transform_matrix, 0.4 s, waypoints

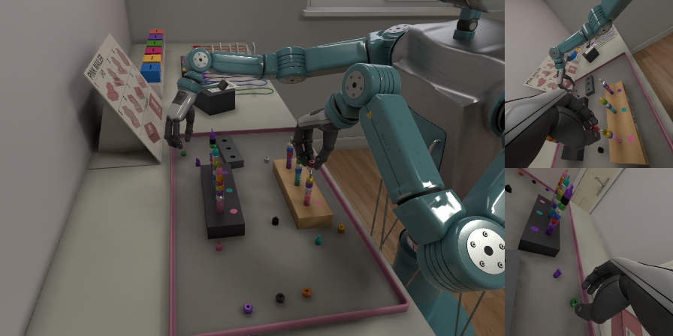R 703 -234 54, 0 1 -100, 65 76 0, 27, tips 15 26 124, 24 68 125, 7 68 125. L 438 81 157, 1 0 -100, -49 87 0, 8, tips 15 -35 124, 23 -58 125, 6 -58 126. Base. Camera 686 693 547, -17 -83 -54, -98 18 3
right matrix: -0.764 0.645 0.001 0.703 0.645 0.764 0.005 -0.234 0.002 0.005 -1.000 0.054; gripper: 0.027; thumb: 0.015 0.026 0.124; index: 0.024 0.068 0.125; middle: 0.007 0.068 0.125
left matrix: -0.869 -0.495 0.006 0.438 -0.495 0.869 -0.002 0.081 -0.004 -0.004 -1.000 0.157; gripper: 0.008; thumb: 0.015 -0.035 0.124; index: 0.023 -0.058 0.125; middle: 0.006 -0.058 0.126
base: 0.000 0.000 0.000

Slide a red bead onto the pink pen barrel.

right matrix: -0.764 0.645 0.002 0.703 0.645 0.764 0.005 -0.234 0.002 0.005 -1.000 0.055; index: 0.024 0.067 0.125
left matrix: -0.869 -0.495 0.007 0.437 -0.495 0.869 -0.003 0.079 -0.005 -0.006 -1.000 0.155; gripper: 0.000; thumb: 0.016 -0.043 0.122; index: 0.023 -0.056 0.124; middle: 0.006 -0.053 0.124
